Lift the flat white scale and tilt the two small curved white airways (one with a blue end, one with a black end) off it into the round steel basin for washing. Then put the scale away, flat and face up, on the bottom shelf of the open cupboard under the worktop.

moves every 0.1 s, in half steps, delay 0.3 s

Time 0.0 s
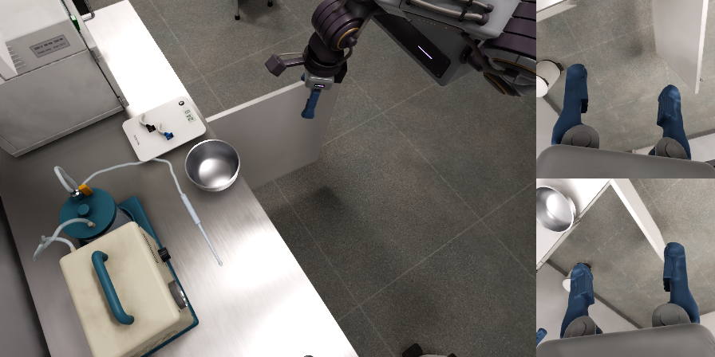C565 R471627433493599492490507599072e533559431 L523639358488599505503495600072e580570329

hold
B500498505
B502493516
B504486532
B506479548
B508474560
B509471568
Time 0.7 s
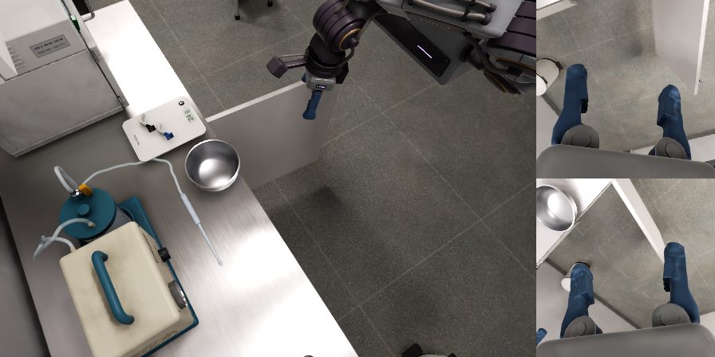C565 R469627430494599492487507599072e532559430 L524639357488599505500495600072e580570329

B510469572
B509469573
B509471568
B508475560
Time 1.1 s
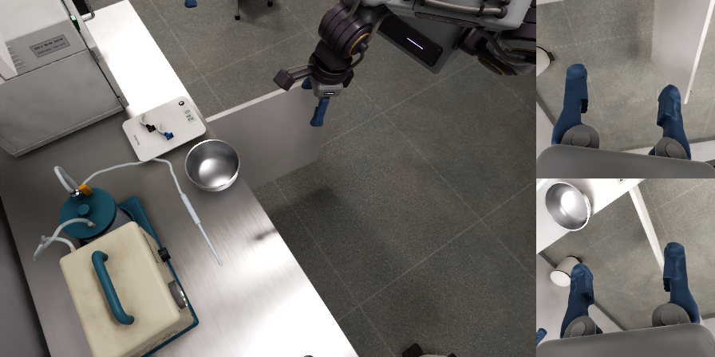C565 R459627415495599491470507595072e522559427 L526639353487599503482495598072e586570335

B506480548
B504486533
B502493516
hold
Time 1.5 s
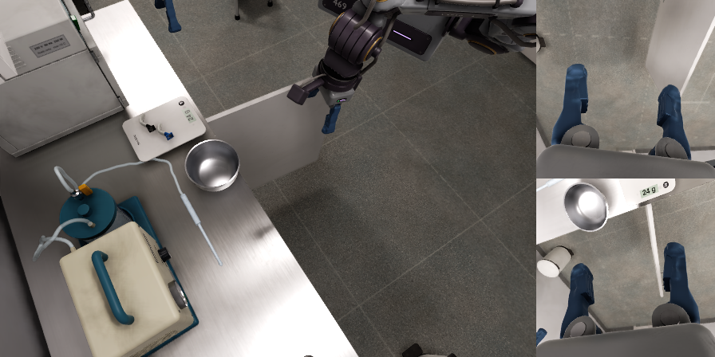C565 R451627397497599490453507588072e510559420 L529639349487599500464495593072e592570342

hold
hold
hold
hold
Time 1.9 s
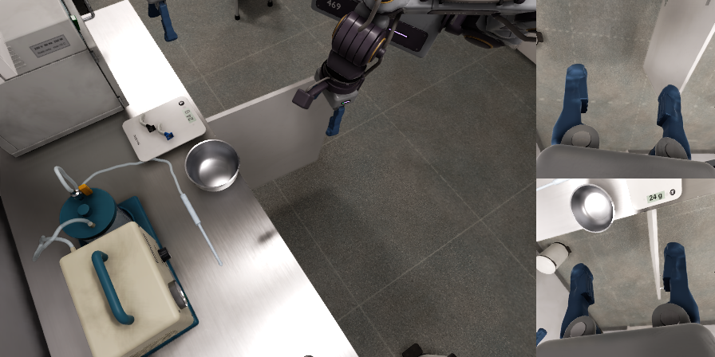C565 R450627392498599490449507586072e507559417 L530639348487599500460495591072e593570345

R500502500 L500502500
R500510500e500510500 L500510500e500510500
R500520500e500520500 L500520500e500520500
R500532500e500532500 L500532500e500532500
R500542500e500542500 L500542500e500542500
R500552500e501550498 L500552500e500550500
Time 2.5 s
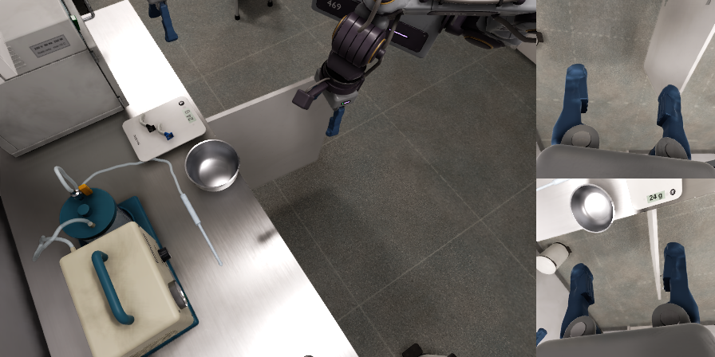C565 R450628393497599490449507586072e507559417 L530639348487599500460495592072e593570345

R500562500e499556496 L500562500e499558498
R500566500e499558496 L500566500e499560496
R500562500e501558498 L500562500e499558498
R500560500e501558498 L500560500e501558498
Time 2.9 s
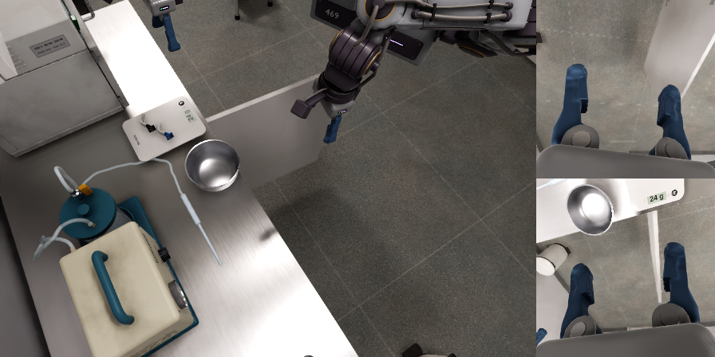C565 R450635393497599490449507586072e507565417 L530646348487599500460495592072e593576345

R500558500e500558500 L500558500e500556500
R500558500e500558500 L500558500e500558500
R500558500e500558500 L500558500e500558500
R500554500e500556500 L500554500e500556500
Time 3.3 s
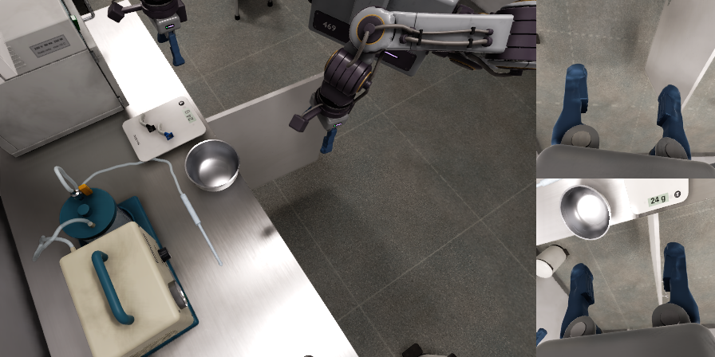C565 R450645393498599490449507586072e507575416 L530657348487599500460495592072e593586344

R500552500e500554500 L500552500e500554500
R500550500e499552502 L500550500e502552501
R500554500e500554500 L500554500e500554500
R500554500e500554500 L500556500e500554500
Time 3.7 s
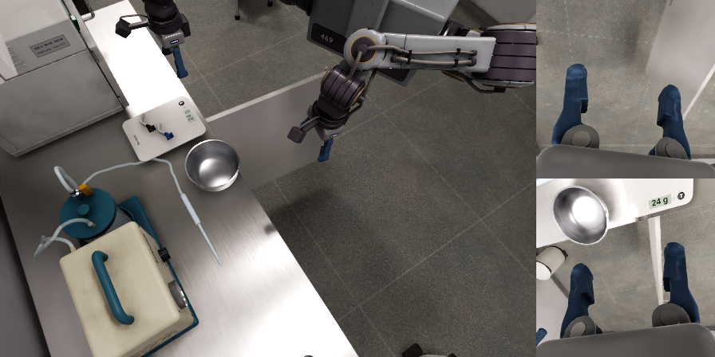C565 R450654393498599490449507586072e507584416 L530666348487599500460495592072e593595344

R500554500e500554500 L500554500e500554500
R500552500e500554500 L500552500e500554500
R500556500e500554500 L500554500e500554500
R500554500e500554500 L500554500e500554500
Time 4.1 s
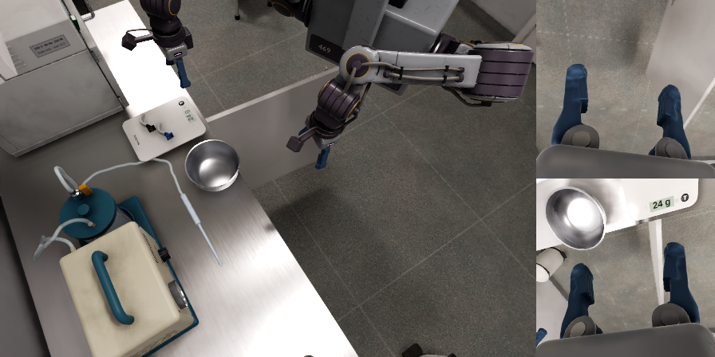C565 R450663393497599490449507586072e507593416 L530674348487599500460495592072e593604344

R500552500e499554502 L500552500e500554500
R500552500e499554502 L500554500e500554500
R500554500e500554500 L500554500e500554500
R500554500e500554500 L500554500e500554500
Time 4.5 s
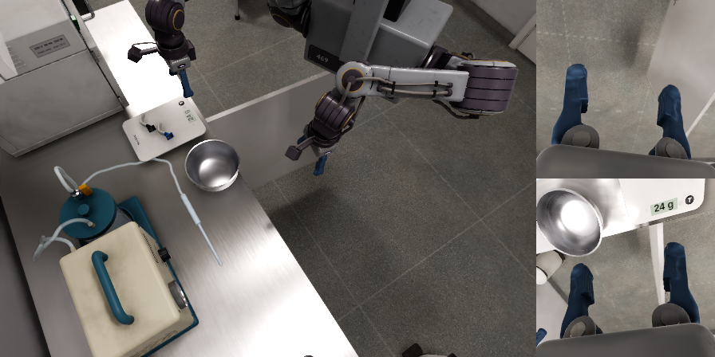C565 R450672393497599490449507586072e507601416 L530683348487599500460495592072e593613344

R500554500e500554500 L500552500e500554500
R500554500e500554500 L500554500e500554500
R500552500e500554500 L500552500e500554500
R500552500e500554500 L500554500e500554500
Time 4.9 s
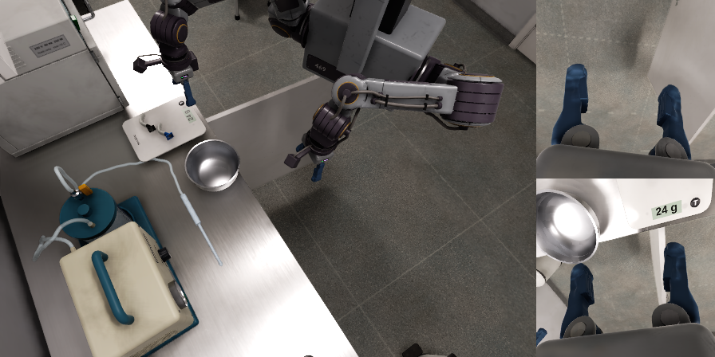C565 R450680393497599490449507586072e507610416 L530692348487599500460495592072e593621344

R500554500e500554500 L500554500e500554500
R500554500e499554502 L500554500e501554502
R500548500e501554504 L500548500e503552505
R500538500e500546506 L500538500e503544505
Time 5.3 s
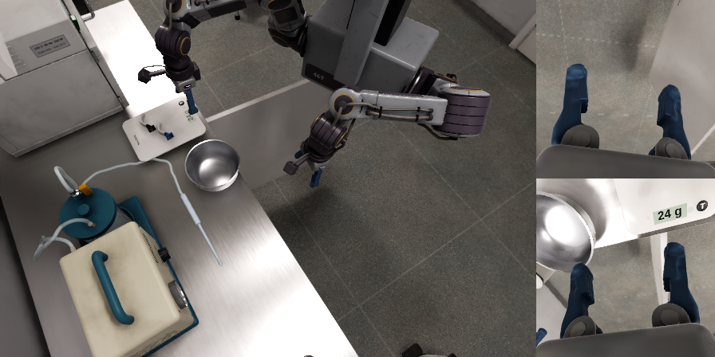C565 R450688393497599490449507586072e507619416 L530699348487599500460495592072e593630344

R500526500e501532504 L500526500e501532502
Re499518502
hold
hold
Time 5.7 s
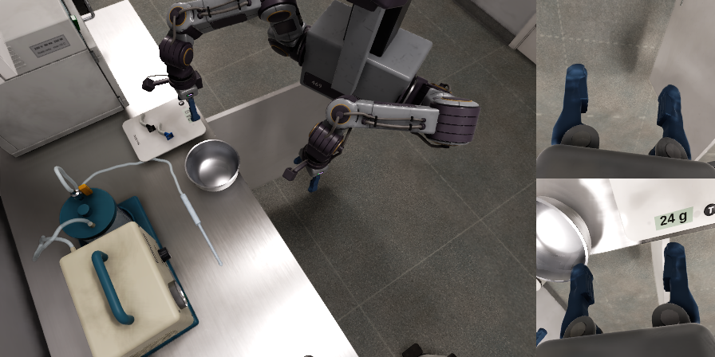C565 R450696393497599490449507586072e507627417 L530708348487599500460495592072e593638345

hold
R496502499498516499460 L493494502501516504500
R490502497498534499460 L484484506500536506500
R483502495494562498460 L471470509501564513500
R474502495494584498460 L461458512502586517500
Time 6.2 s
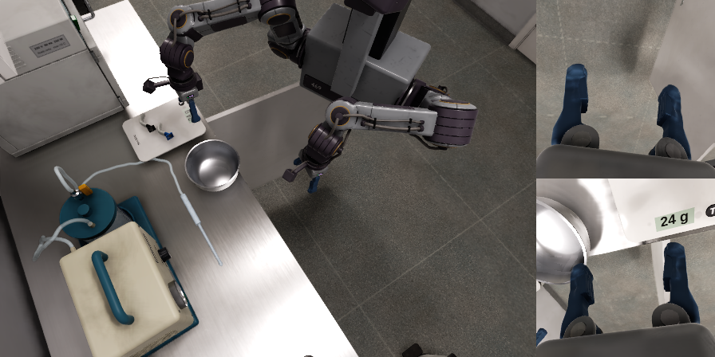C565 R450697393497599490449507586072e507629417 L530709348487599500460495592072e593640345

R467502493491604495460 L455448513500606523500
R465504491489616495460 L454440510497618526500
R463502490487622494460 L456432509492624531500
R464502488485624496467 L459428505487626534500
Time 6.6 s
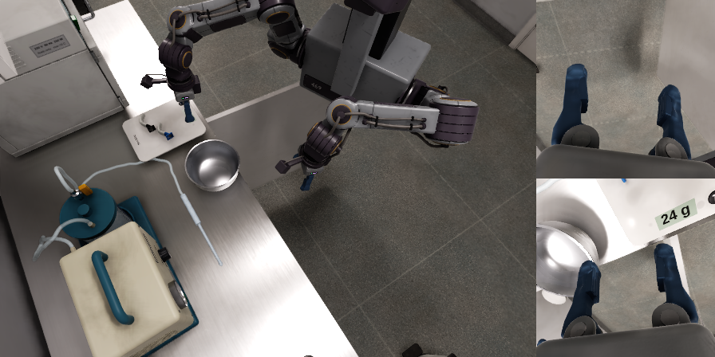C565 R448697392495599489474510596051e506629418 L526705349483598505488493599072e594639346

R462500488485624496500 L466426503482626536500
R462500486483626493500 L471426500477624537500
R464498486481626493500 L478424498475624537500
R466496487477624492500 L482422497471622538500
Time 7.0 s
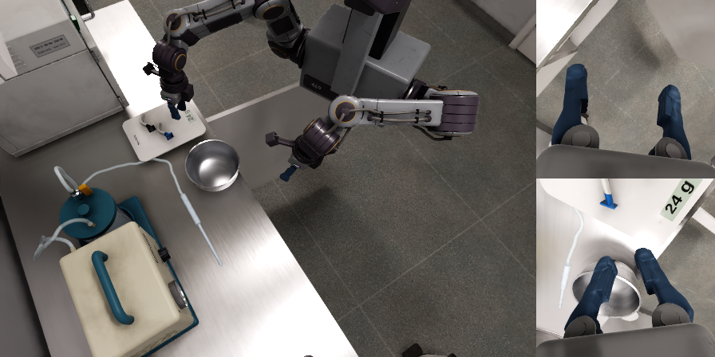C565 R442698390491599487538516591015e503628421 L519694351475595516552499585072e594636349

R466496489475624491500 L488422497467622537500
R466496489475624491500 L495422496465622538500
R468494489474624491500 L501424496461622535500
R470492490472624490500 L507424496459620535500
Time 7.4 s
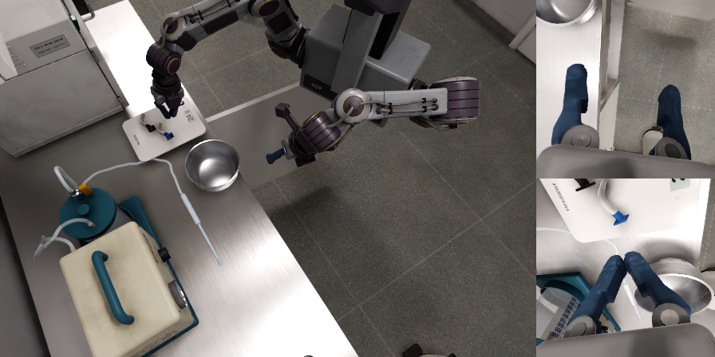C565 R436698388485598486588520543000e500628423 L515682350469592524592522532072e594633354

R469492492470622490500 L512426495456620532500
R469492492470622490500 L518426495454620531500
R471492494468622489500 L522428494453620529500
R471490494466622489500 L527430493452618524500
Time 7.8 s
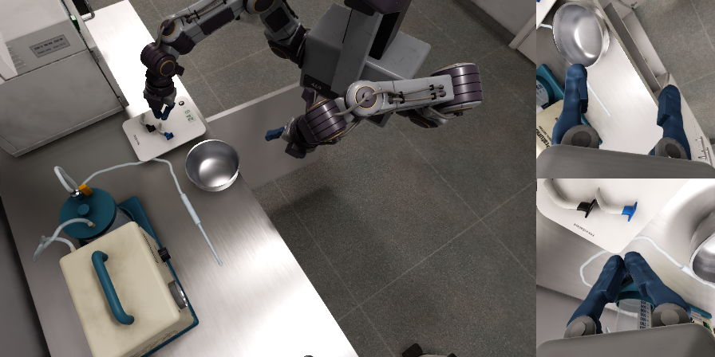C565 R431697386480597484595516475000e496628426 L514670350468591527583540462072e594630359

R472490495464620486500 L533432494449618521500
R474490497464620486500 L537434494448618517500
R474490497462620486500 L541434493447620512500
R476490498462620486500 L544434491446620508500
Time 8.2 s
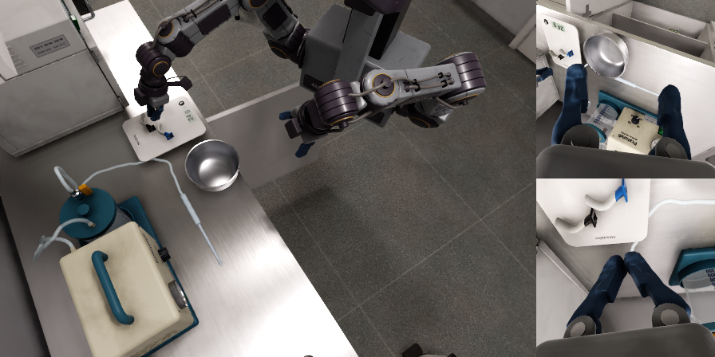C565 R426695385474595483558501419000e493629429 L517658349470592524533534412072e594628362

R477488500461620485500 L548436492446618502500
R477488502459618485500 L550436491445618497500
R479488502461612485500 L552440491446612493500
R481488501462604486500 L550444491448604492500
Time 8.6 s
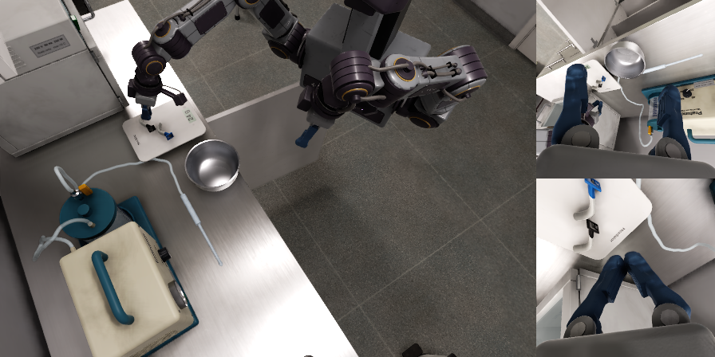C565 R422694385471594482503483402000e489630432 L523648348474595516475509404072e594627365

R485490502468586487500 L541454493457586490500
R489494501475566491500 L533466494467564491500e502496509
R493496502485540494500 L519480497481540495500
hold
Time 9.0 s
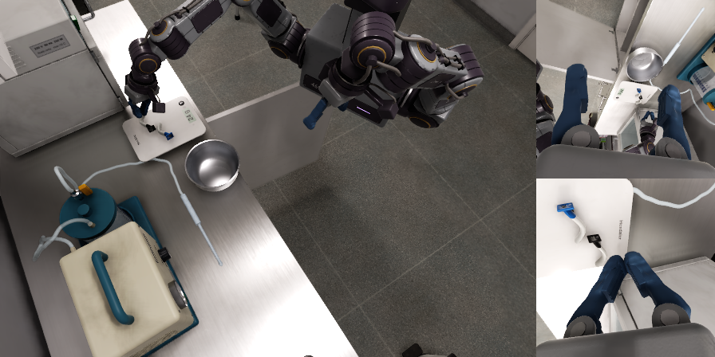C565 R418692385467593482437464431000e486631434 L532637346480598499418483446072e593627365

R498500499498508499500
hold
hold
hold
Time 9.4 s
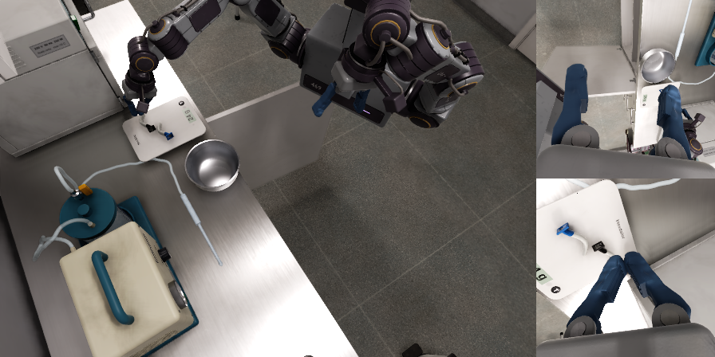C565 R417691385466592482419461457000e484632435 L536632346482598490405480475072e593627366

R488512499
R474528495
R453552491
R437570489
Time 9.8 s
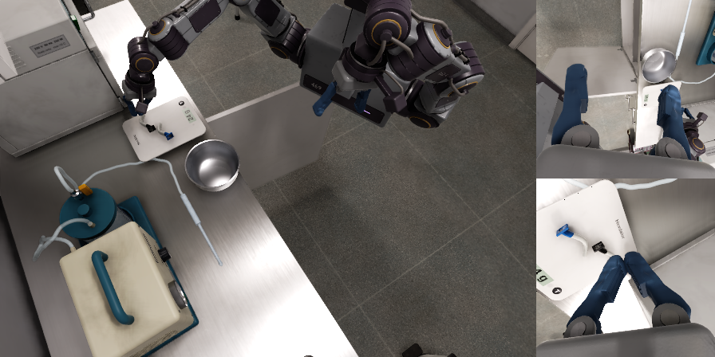C565 R417691385465592482418461458000e484632435 L536632346482598490405480475072e593627367

R421586487
R415596485
R417600486
R427598488
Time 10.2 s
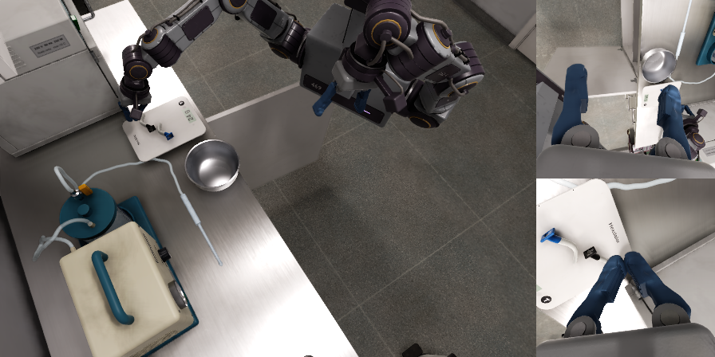C565 R411697384466592482418461458000e479636432 L536632346482598490405480475072e593627367

R444590491
R461582491
R479570494
R490558497
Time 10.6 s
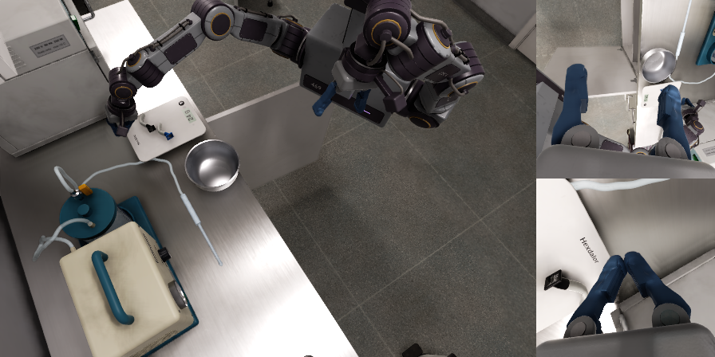C565 R398713382466592482418462457000e469650425 L536632346482598490405480475072e593627367

R499540502
R509528506
R518516511
R527508516
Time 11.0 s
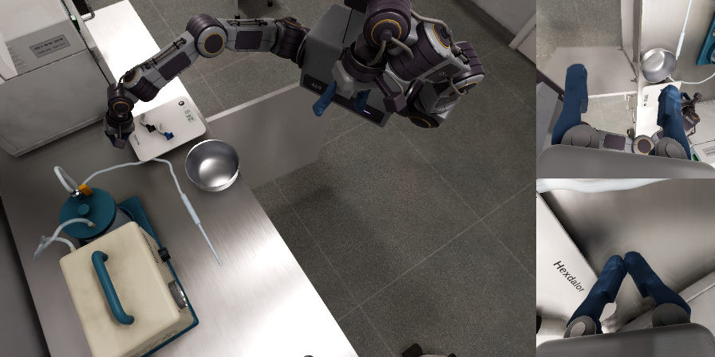C565 R393724381466592482418461458000e465660422 L536632346482598490405480475072e593627367

R534504520
R541504524
R545504527
R546502527
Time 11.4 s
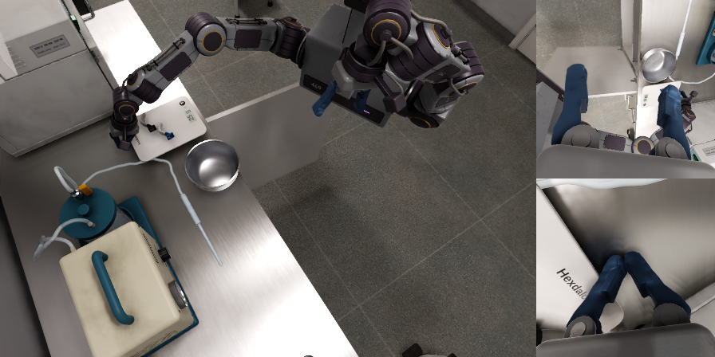C565 R395728382465592482418461458000e465658424 L536632346482598490405480475072e593627366

R548502530
R547504532
R548504530
R546502529
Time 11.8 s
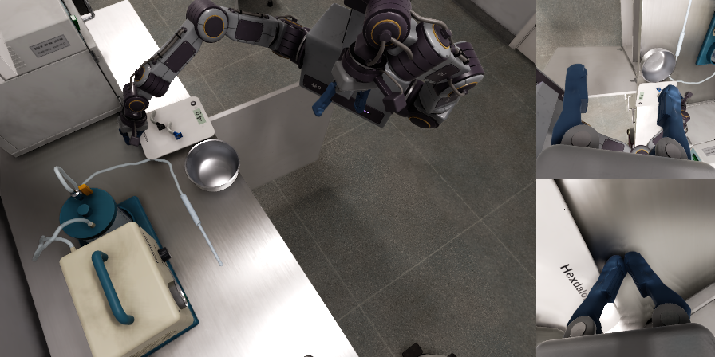C565 R401728386465592482419460458000e466652429 L536632346482598490405480475072e593627366

R546500529
R544500529
R541502526
R536500520
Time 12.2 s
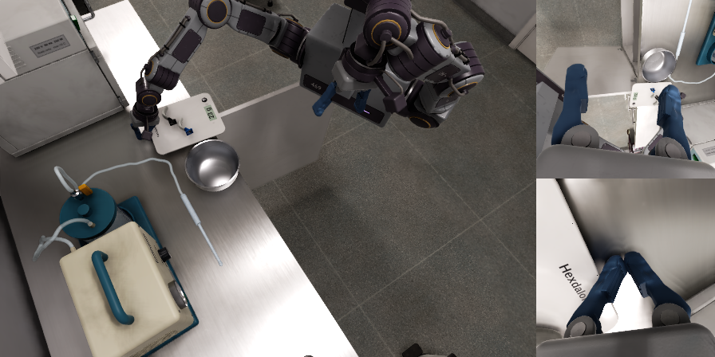C565 R409728390465592482419461458000e469646434 L536632346482598490405480475072e593627366

R525492515
R514480508499500502500
R507458504496498505500
R505436504493496511500
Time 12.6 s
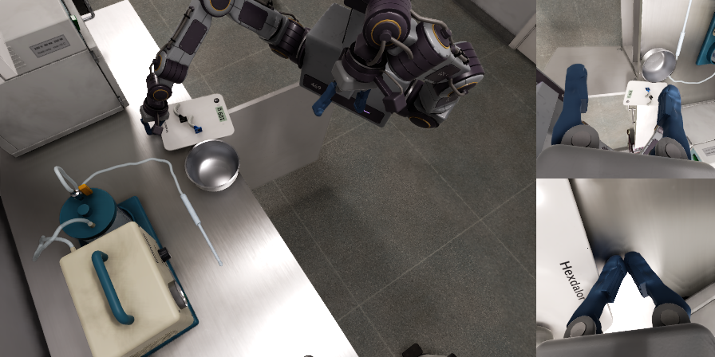C565 R415728395465592482418461458000e471642439 L536632346482598490405480475072e593627366

R509418506489494518500e543456539
R514410510487492523500e551452549
R516418509487492523500
R516434509488494520500
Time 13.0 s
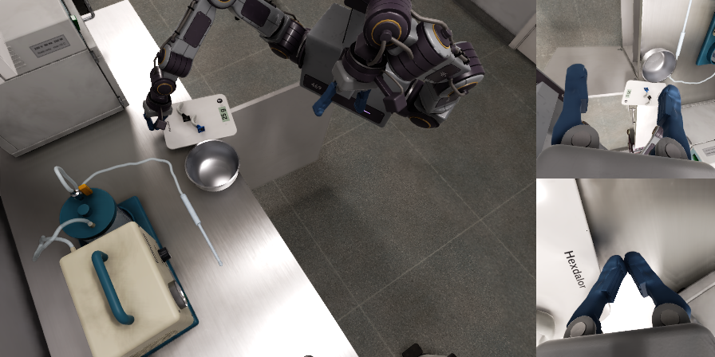C565 R417723396463591480420458458000e473638442 L536632346482598490405480475072e593627366

R511458505492496512500
hold
hold
hold
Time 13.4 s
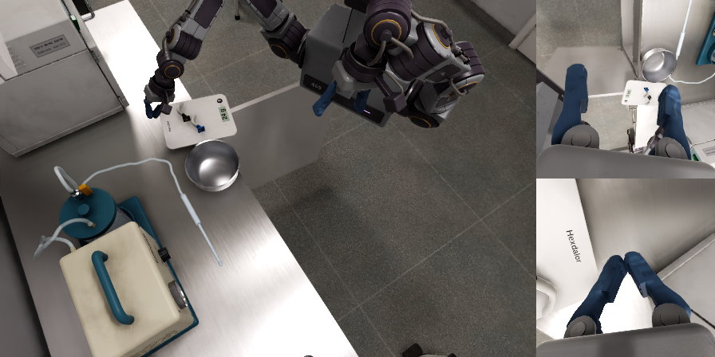C565 R420709397453584472428446458000e481632450 L536632346482598490405480475072e593627366

hold
hold
B498505497
B493514491
L502500499 B488524485
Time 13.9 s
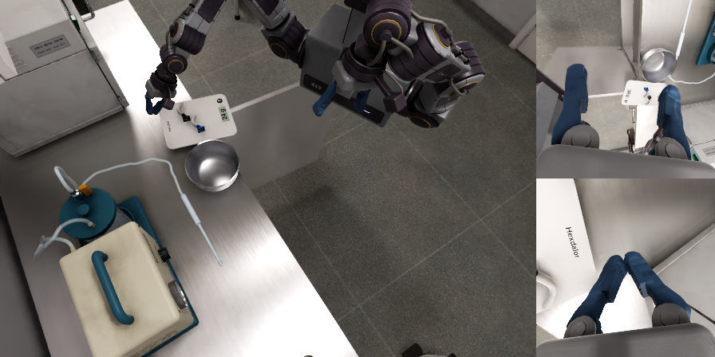C565 R420707397451582470429443458000e483630452 L536632346482598490405480475072e593626366

B484533479
B480542474
B477549469
B474555466
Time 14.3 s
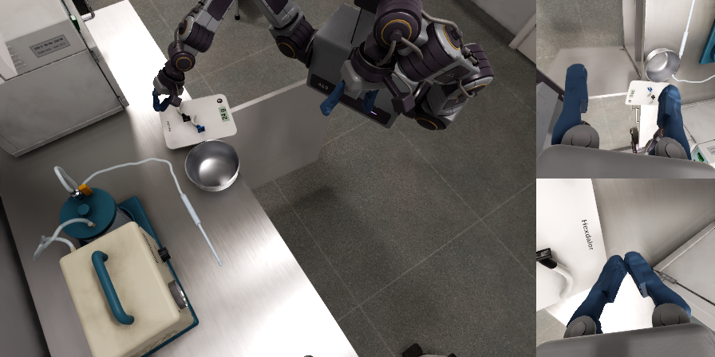C565 R427707401450582472428443460000e489630453 L541632346482598490405480478072e598627365

B472560463
R500500500 B471563461
B471563461
B472562461
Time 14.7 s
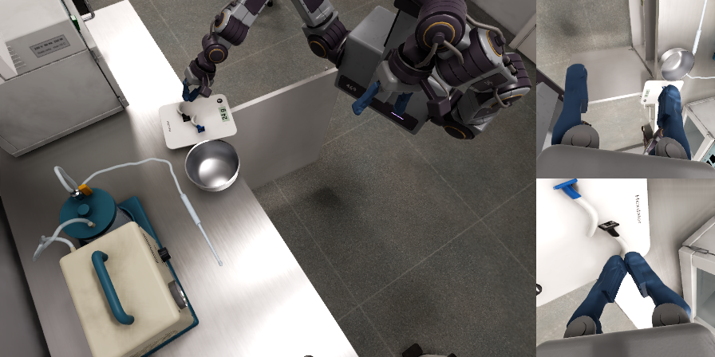C565 R448707411448582476425443467000e513631457 L557632345481598492403480487072e614627360

B473560463
B474556465
B476550468
B479543472
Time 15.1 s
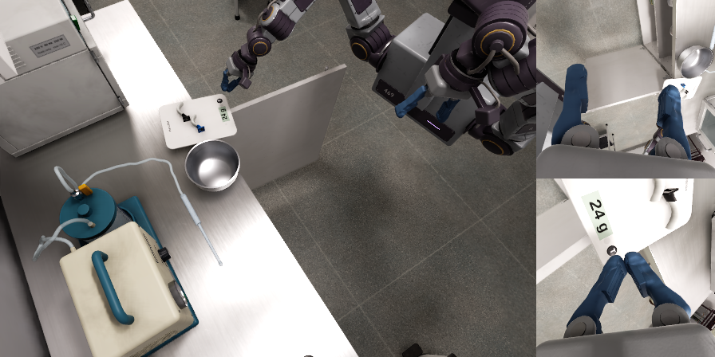C565 R476707421446582483422443476000e545631459 L576632343480598494402480498072e634627351

B483536478
B488527484
B492517490
B497506495
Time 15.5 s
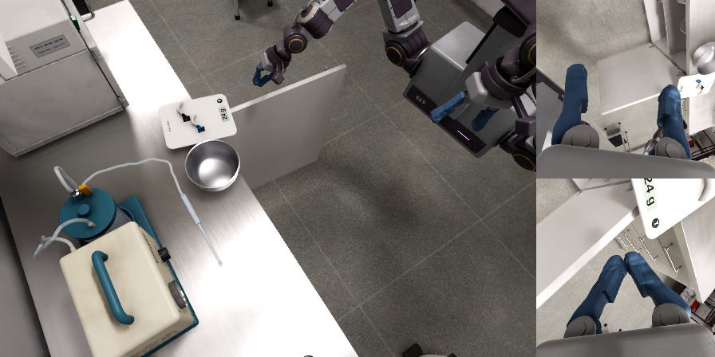C565 R498707426444582488420443483000e572631458 L591632339480598496402480507072e650627341

hold
hold
hold
hold
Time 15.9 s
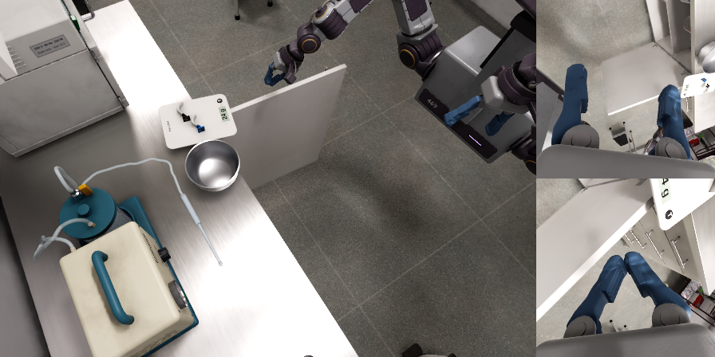C565 R505707427444582489419443485000e582630456 L595632338480598497402480509072e656627337

hold
hold
R493506494498500506537
R485512488498500514500
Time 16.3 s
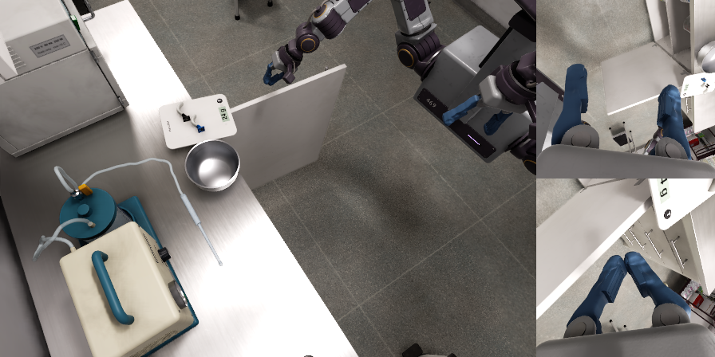C565 R504707427444582489419443485000e582631456 L595632338479598497402480509072e656627338

R473520478496500524500
R464526472493502531500
R458534466491502539500
R453536460492502545500
